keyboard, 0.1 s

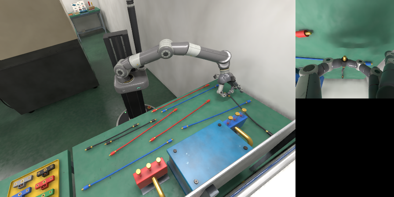R 506 752 732, 19 90 -40, 91 -1 41, 10, tips 0 -19 157, 30 118 163, 0 14 160, -30 103 173. Base. Camera 811, -9 70 71, 99 12 0

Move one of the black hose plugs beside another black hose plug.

> a5 r25 i1 j1 x10 thumb 0 1 -1 index 0 -2 2 middle 0 -2 -2 ring 0 3 -1
